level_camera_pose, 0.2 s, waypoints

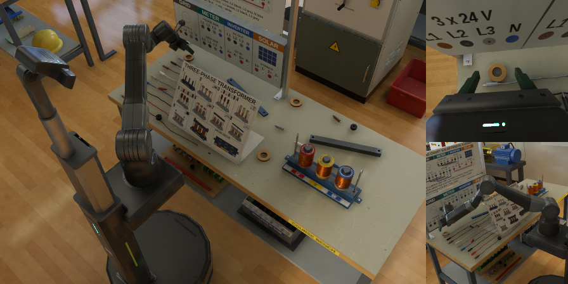R -216 1364 1759, 37 83 42, 75 0 -66, 80. Base. Camera 1437, -4 77 63, 100 5 0
R446841690537583542575500434080 B500500500

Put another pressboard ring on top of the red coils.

R448850692
